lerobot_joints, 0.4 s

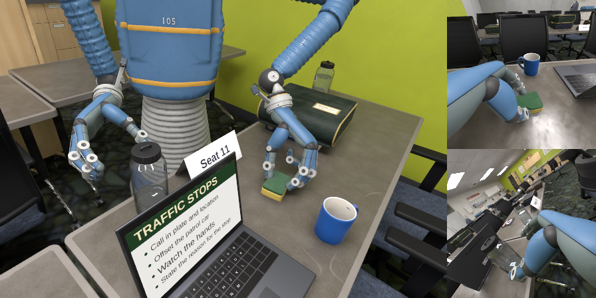R joints 108 -2 14 112 5 75 61, 750 -86 127, 64 64 -42, 71 -71 0, 120, tips 26 1 198, 37 147 200, 7 147 199, -22 149 194. L joints 94 50 50 107 -154 -60 155, 744 377 35, 39 -28 -88, -58 -82 0, 45, tips 27 -35 198, 42 -106 200, 11 -107 200, -18 -65 104. Torso joints 266. Camera 1342 104 559, -82 11 -57, 9 99 7
{"right_j1.pos": 108.3, "right_j2.pos": -2.2, "right_j3.pos": 14.0, "right_j4.pos": 111.9, "right_j5.pos": 5.3, "right_j6.pos": 74.6, "right_j7.pos": 61.5, "right_grip.pos": 78, "right_thumb_x.pos": 26.5, "right_thumb_y.pos": 1.4, "right_thumb_z.pos": 198.1, "right_index_x.pos": 37.2, "right_index_y.pos": 147.2, "right_index_z.pos": 199.8, "right_middle_x.pos": 6.7, "right_middle_y.pos": 147.4, "right_middle_z.pos": 199.1, "right_ring_x.pos": -21.7, "right_ring_y.pos": 148.6, "right_ring_z.pos": 193.8, "left_j1.pos": 94.0, "left_j2.pos": 50.1, "left_j3.pos": 50.0, "left_j4.pos": 106.9, "left_j5.pos": -154.0, "left_j6.pos": -60.0, "left_j7.pos": 155.0, "left_grip.pos": 29, "left_thumb_x.pos": 26.7, "left_thumb_y.pos": -35.3, "left_thumb_z.pos": 198.3, "left_index_x.pos": 42.0, "left_index_y.pos": -105.6, "left_index_z.pos": 199.8, "left_middle_x.pos": 11.4, "left_middle_y.pos": -107.2, "left_middle_z.pos": 200.5, "left_ring_x.pos": -18.3, "left_ring_y.pos": -65.0, "left_ring_z.pos": 104.2, "t1.pos": 266.4}

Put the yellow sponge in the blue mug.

{"right_j1.pos": 108.3, "right_j2.pos": -2.1, "right_j3.pos": 14.0, "right_j4.pos": 111.9, "right_j5.pos": 5.3, "right_j6.pos": 74.6, "right_j7.pos": 61.5, "right_grip.pos": 78, "right_thumb_x.pos": 27.1, "right_thumb_y.pos": 0.8, "right_thumb_z.pos": 198.3, "right_index_x.pos": 37.2, "right_index_y.pos": 147.5, "right_index_z.pos": 199.8, "right_middle_x.pos": 6.8, "right_middle_y.pos": 147.6, "right_middle_z.pos": 199.1, "right_ring_x.pos": -21.7, "right_ring_y.pos": 148.8, "right_ring_z.pos": 193.8, "left_j1.pos": 94.0, "left_j2.pos": 52.5, "left_j3.pos": 49.2, "left_j4.pos": 111.6, "left_j5.pos": -156.8, "left_j6.pos": -63.0, "left_j7.pos": 156.8, "left_grip.pos": 20, "left_thumb_x.pos": 26.9, "left_thumb_y.pos": -40.8, "left_thumb_z.pos": 197.8, "left_index_x.pos": 41.7, "left_index_y.pos": -103.3, "left_index_z.pos": 199.1, "left_middle_x.pos": 11.2, "left_middle_y.pos": -104.3, "left_middle_z.pos": 199.1, "left_ring_x.pos": -18.3, "left_ring_y.pos": -64.9, "left_ring_z.pos": 103.6, "t1.pos": 266.3}
